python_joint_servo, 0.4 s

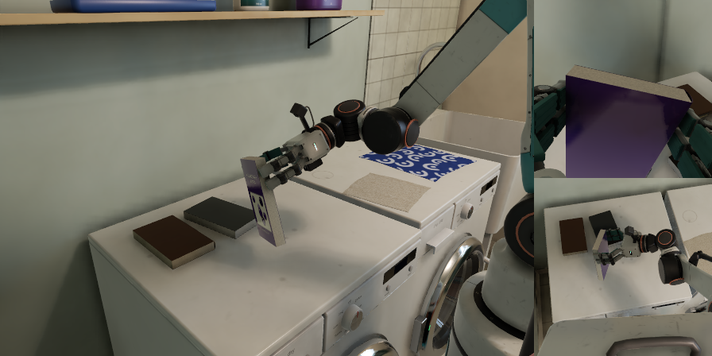R joints 1 12 144 69 75 -66, 512 222 184, 27 90 -35, 87 -39 -30, 111. Torso joints 19. Camera -45 719 495, 67 -63 -39, -69 -72 -1
arm.servo_j([0.011, 0.206, 2.516, 1.200, 1.302, -1.144])
arm.gripper.move(0.111)
torso.move(0.019)

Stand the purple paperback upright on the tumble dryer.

arm.servo_j([-0.117, 0.249, 2.677, 1.321, 1.241, -1.368])
arm.gripper.move(0.100)
